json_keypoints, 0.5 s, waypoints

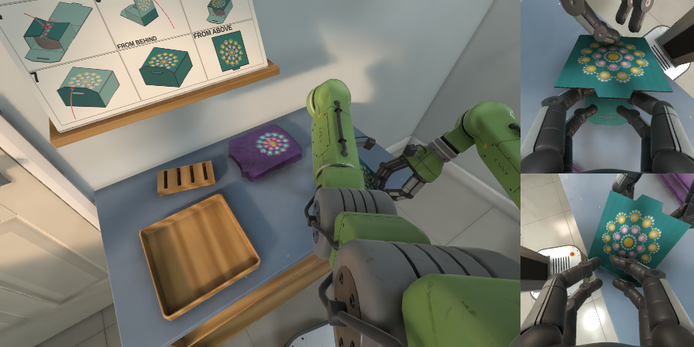R 419 -157 858, 9 59 -80, 99 -15 0, 14, tips 18 -15 146, 18 15 146, -18 15 147, -18 -16 146. L 495 -78 851, -22 -27 -94, -78 63 0, 31, tips 18 23 146, 18 -24 147, -18 -23 147, -18 23 146. Base. Camera 159 273 1399, 60 -19 -77, -32 -95 -2
{"right": {"points": [407.8, -227.2, 954.1, 401.9, -154.2, 857.5, 435.6, -159.3, 857.7], "thumb": [18.4, -15.5, 146.3], "index": [18.4, 14.6, 146.4], "middle": [-18.4, 15.5, 146.8], "ring": [-18.4, -15.5, 146.4]}, "left": {"points": [520.5, -45.8, 963.2, 474.7, -62.1, 850.5, 514.4, -94.0, 850.6], "thumb": [17.9, 22.8, 146.5], "index": [18.4, -24.1, 147.1], "middle": [-18.4, -22.6, 147.0], "ring": [-18.4, 22.7, 146.5]}, "base": [0.0, 0.0, 0.000]}

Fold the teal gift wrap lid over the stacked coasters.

{"right": {"points": [410.0, -223.6, 945.1, 402.4, -150.4, 848.5, 439.1, -155.9, 848.6], "index": [18.4, 17.1, 147.3], "middle": [-18.4, 15.7, 146.9], "ring": [-18.4, -15.6, 146.3]}, "left": {"points": [552.0, -7.1, 972.4, 510.9, -22.7, 858.6, 545.5, -50.3, 858.5], "thumb": [18.7, 18.8, 146.5], "index": [18.4, -19.6, 146.2], "middle": [-18.4, -17.6, 146.0], "ring": [-18.4, 18.7, 146.5]}, "base": [0.1, -0.1, 0.000]}
